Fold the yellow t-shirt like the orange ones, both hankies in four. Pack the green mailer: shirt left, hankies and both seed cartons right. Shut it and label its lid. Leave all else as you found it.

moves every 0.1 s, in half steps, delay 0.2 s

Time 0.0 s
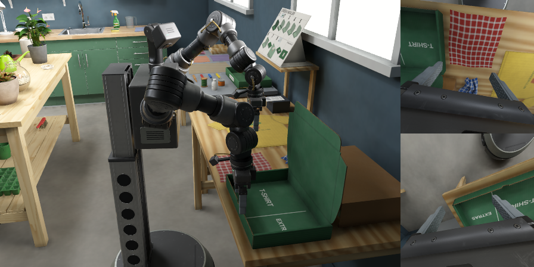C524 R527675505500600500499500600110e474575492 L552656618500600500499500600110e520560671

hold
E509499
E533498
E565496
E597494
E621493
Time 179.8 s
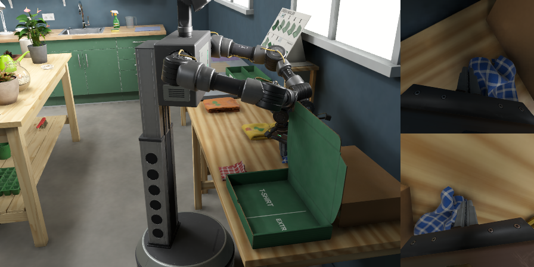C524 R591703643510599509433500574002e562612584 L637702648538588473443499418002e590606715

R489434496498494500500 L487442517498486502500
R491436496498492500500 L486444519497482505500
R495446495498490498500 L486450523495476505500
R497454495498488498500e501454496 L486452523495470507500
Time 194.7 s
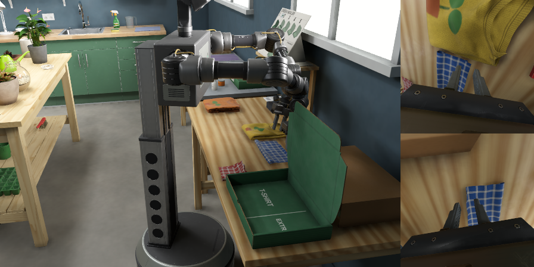C524 R598695640492600502405493469032e567594600 L592694692475596487595527514032e593592749

R482486520499462494500 L495476527498500490500
R482488520499462494500 L495478527498500490503
R482490520499462496500 L494480530500500490500
R482494520501462496503 L494480530500500492500
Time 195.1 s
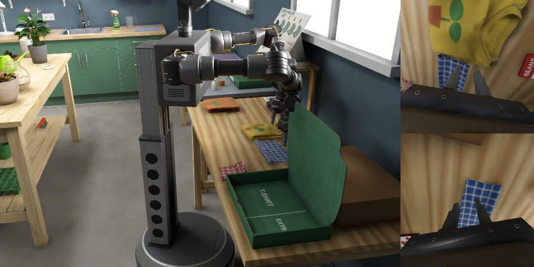C524 R595692644497600500417497444036e567589601 L591689698482597485597520514035e592588758

R480496520501462496500e499480516 L493482528500500492500
R479498518500462498500e499482516 L493484526500500492504e491482526
R479500518500462498500e501488516 L493486526501500494500e491482524
R481500518500462500500 L493488526501500494503e491486526
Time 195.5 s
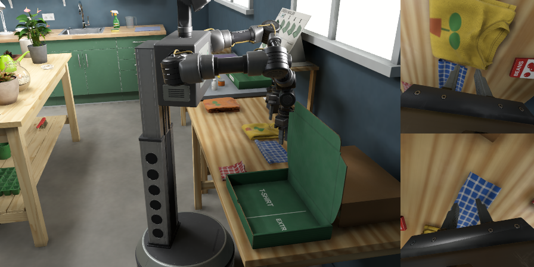C524 R590691648500600500438500421039e567585605 L590685704489598485598513514039e589583767

R479504518500462500500 L493492524501500494500e491490524
R479506518500462500503 L493492526501500494500
R479508518500462500500 L493490526501500496500
R479508518500462500504 L493490526501500496505
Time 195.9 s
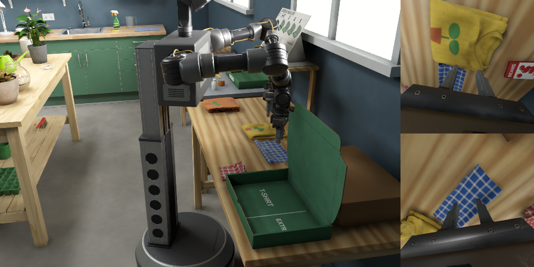C524 R587692652500600500459500409039e567584607 L589683709493599485599509514042e588581770

R477510519500462500500e501506514 L491492526501500494500
R479510518500462500500e502514508 L491494526501500494500
R481510516500462500500e502514508 L491492524501500494500
R483512516500462500500 L493492524501500494504e488502529
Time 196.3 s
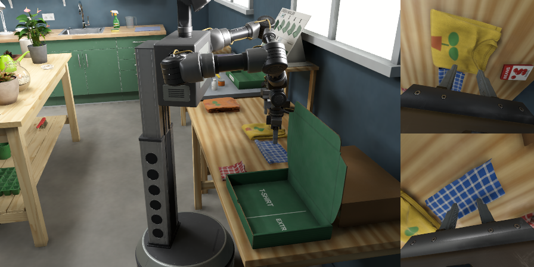C524 R582694656500600500489500401043e567585611 L587681715498599485599504515047e585580777

R482522514500468500500e502520510 L489494527501500494500
R482532514500474502503e503540504 L488494529503500493500
R489540508500486500500 L487496525503500493500
R495544503500494500500 L486498521501500494500
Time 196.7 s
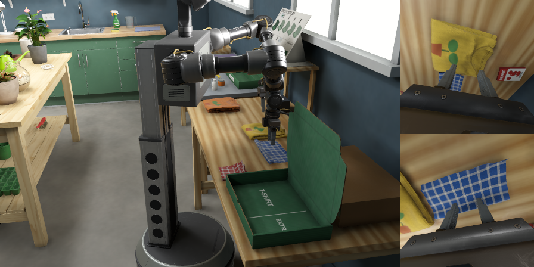C524 R578698659500600500512500401043e567589613 L585680721503599486599499515051e582579783

R500536500 L487500517501500494500
R500526500e499532496 L490500512
R500514500 L495500507
hold
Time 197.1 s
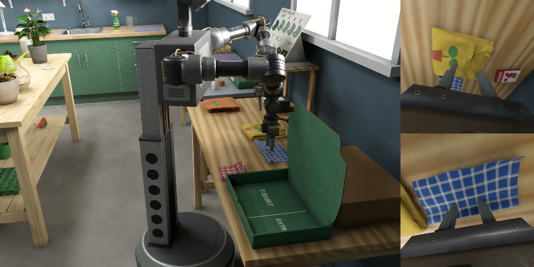C524 R578706660500600500515500401046e567597614 L583679724507599487599495515051e580580786

hold
hold
hold
R500502500
R500504500e498512490
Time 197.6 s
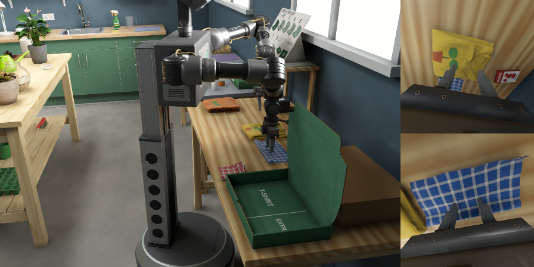C524 R578706660500600500515500401046e567598613 L583679725507599487599495515051e580580787

R500508500e498520488
R500508500e498524492
R500510500e500516498
R498510500
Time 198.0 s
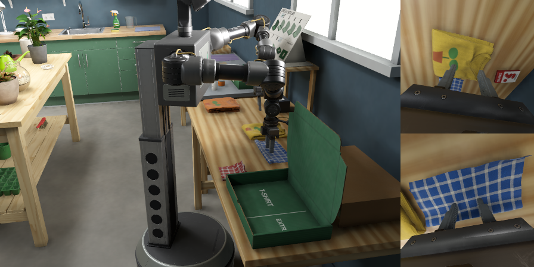C524 R578708660500600500515500401046e567601612 L583679725507599487599495515051e580580787

R498508500
R500504500500500500497
hold
hold
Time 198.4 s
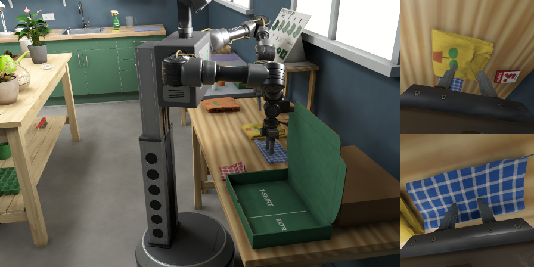C524 R578709660500600500515500401046e567603612 L583679725507599487599495515051e580580787

hold
hold
hold
R500504500500500500494
hold
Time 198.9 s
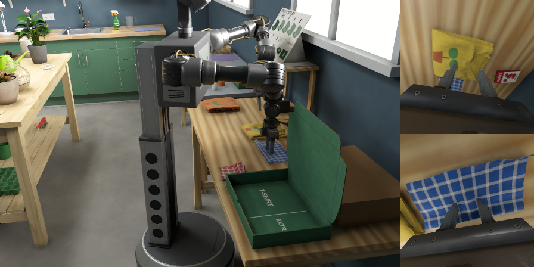C524 R578709660500600500515500401043e567603612 L582679725507599487599495515051e580580787

hold
hold
R500504498500500500493
hold
hold
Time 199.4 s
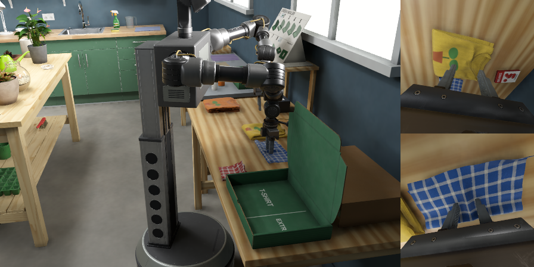C524 R578709660500600500515500401031e567603612 L582679725507599487599495515051e580580787

hold
R500504500500500500493
hold
hold
hold
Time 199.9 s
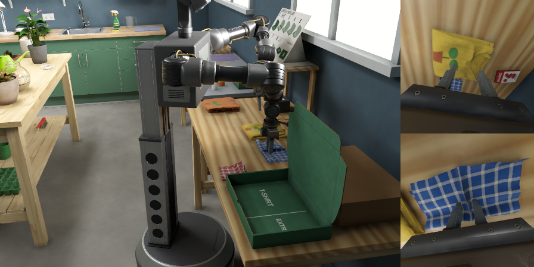C524 R578709660500600500515500401024e567603612 L582679725507599487599495515051e580580787

R500504498500500500494
hold
hold
hold
R500504500500500500493
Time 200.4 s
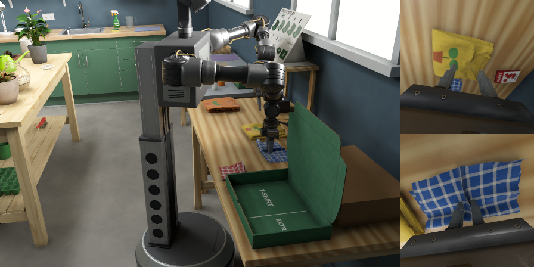C524 R578709660500600500515500401018e567603612 L583679725507599487599495515051e580580787

hold
hold
hold
R500504500500500500496
hold
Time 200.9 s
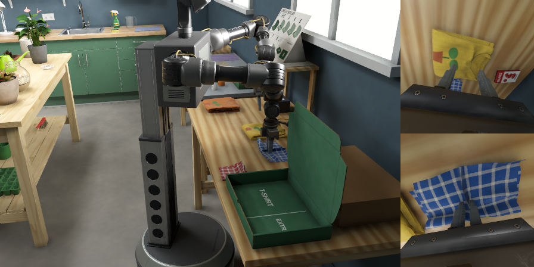C524 R578709660500600500515500401011e567603612 L582679725507599487599495515051e580580787

R498504500500500500503
hold
R500504500500500500495
hold
hold
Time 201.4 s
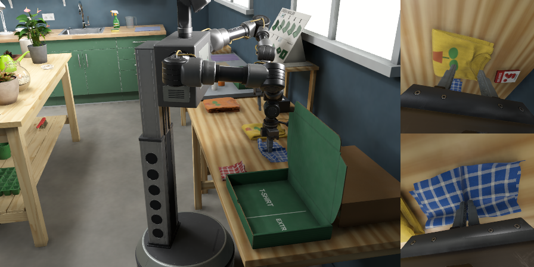C524 R578709660500600500515500401007e567603612 L583679725507599487599495515051e580580787

hold
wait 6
R498496500
R498486500
R500474498500502500500
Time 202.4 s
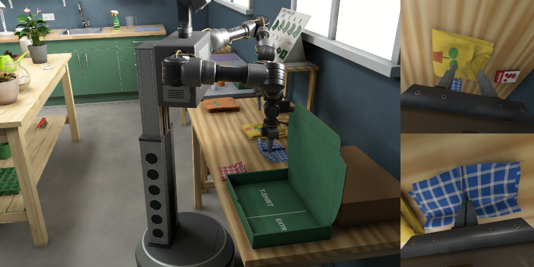C524 R578709660500600500515500401002e567602612 L582679725507599487599495515051e580580787

R500464498
R500454500500504502500
R502448500500506502500
R502448498500510500500
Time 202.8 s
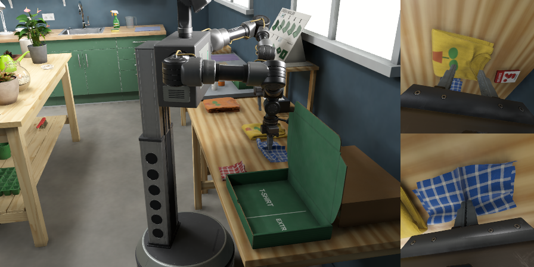C524 R578703660500600500514500401002e567597610 L583679725507599487599495515051e580580787

R504452499500516500500
R504458499498526500500
R506464499498534500500
R505468497500536500500
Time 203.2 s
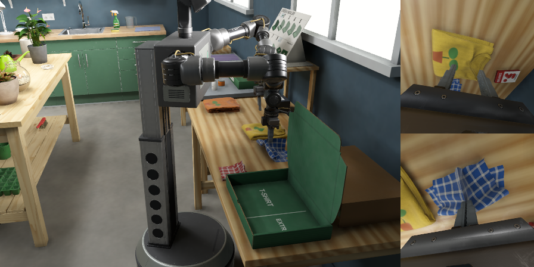C524 R578693660500600500504500400002e567591608 L583679725507599487599495515051e580580787

R507468496500538500500
R509468496500538500500
R509472496500538500500
R507480496500536500500e499488494
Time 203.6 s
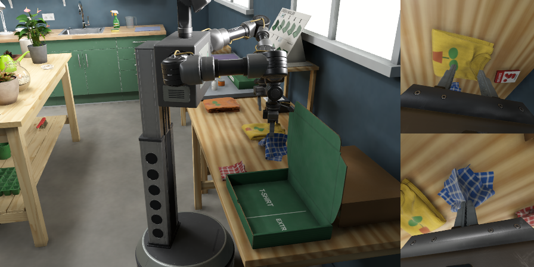C524 R580686659500600500478500402002e567588606 L583679725507599487599495515051e580580787

R507486496500536500500e499492496
R507490496500536500500e499496496
R507492496500538500500
R507494496500538500500
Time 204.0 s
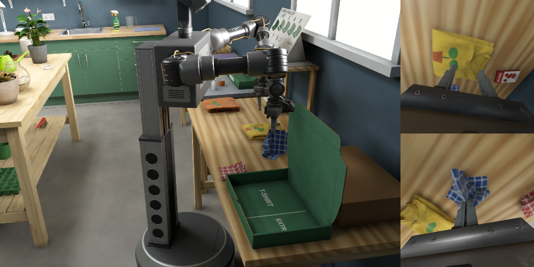C524 R582682658500600500453500412002e567586605 L583679725507599487599495515051e580580787

R507494496500536500500
R507496496500536500500e500492498
R508496498500536500500e499484506
R508494498500536500500e499488506
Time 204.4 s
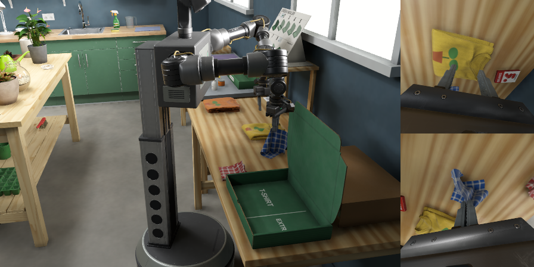C524 R583680658500600500431500427002e567586604 L583679725507599487599495515051e580580787

R507494496500538500500
R509496496500538500500
R509496496500536500500
R509496496500536500500
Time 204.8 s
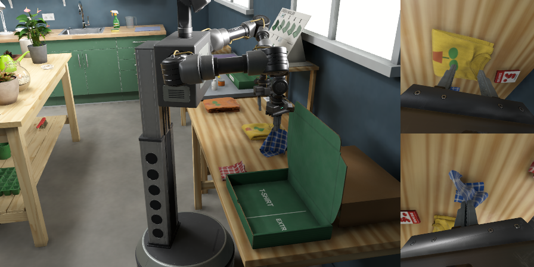C524 R585679657500600500414500448002e567585605 L583679725507599487599495515051e580580787

R507494496500536500500e500494498
R507496496500532500500e498482502
R506496499500526500500e499484504
R504498499500520500500
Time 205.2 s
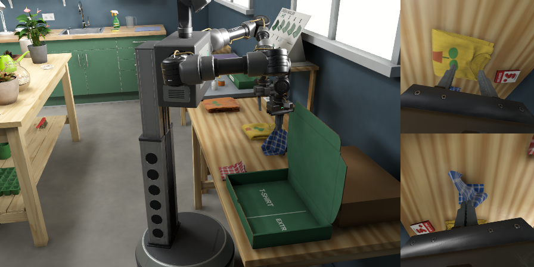C524 R587678656500600500404500472002e567584605 L583679725507599487599495515051e580580787

R504496499500514500500
R502500498500508500500
hold
hold
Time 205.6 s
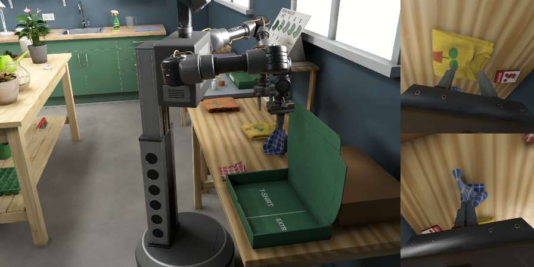C524 R588678656500600500401500485002e567584605 L583679725507599487599495515051e580580787

hold
hold
R497500505500498500500
R491504508500496500500
R487508515500492500500
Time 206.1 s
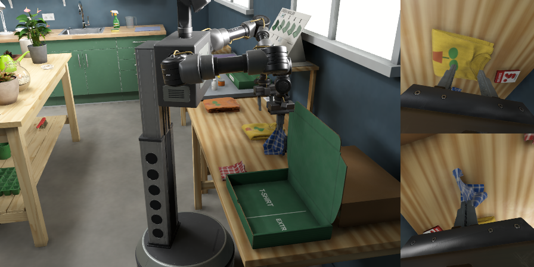C524 R588678656500600500401500485002e567584605 L583679725507599487599495515051e580580787

R482510520500488500500
R478512525500484500500
R475514529500482500500
R473516530500482500500
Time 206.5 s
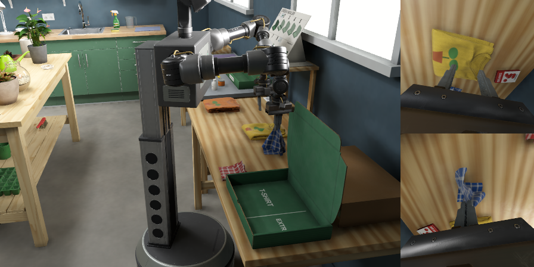C524 R585680659500600500402500478002e567585607 L583679725507599487599495515051e580580787

R471518530500482500500
R473520528500482500500
R475522526500482498500
R474524524495484497500
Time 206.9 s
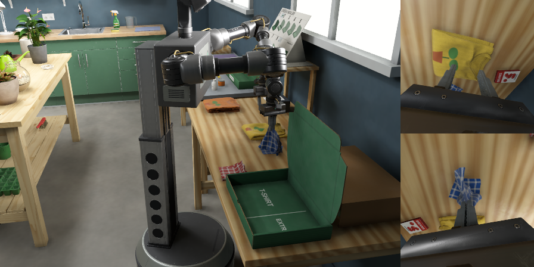C524 R579684666500600500407500464002e567588613 L583679725507599487599495515051e580580787

R476526521493488495500
R478528521493490495500
R478530521493492495500
R477532519493492495500
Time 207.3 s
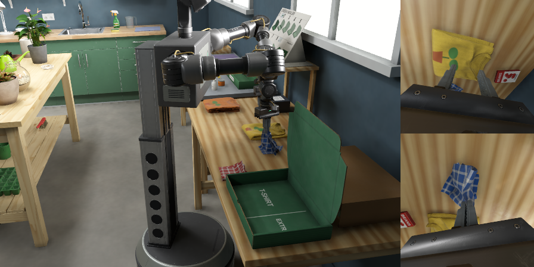C524 R574689671503600496411501455002e567591621 L583679725507599487599495515051e580580787

R477532517493490495500e495514546
R479532518493490493500
R479532518493490493500
R481528516493492495500
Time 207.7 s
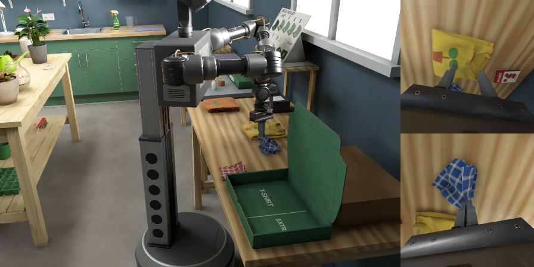C524 R569696675507599491414501450002e566595630 L583679725507599487599495515051e580580787

R484520513493494497500
R487516509495496497500
R491512506497496496500
hold
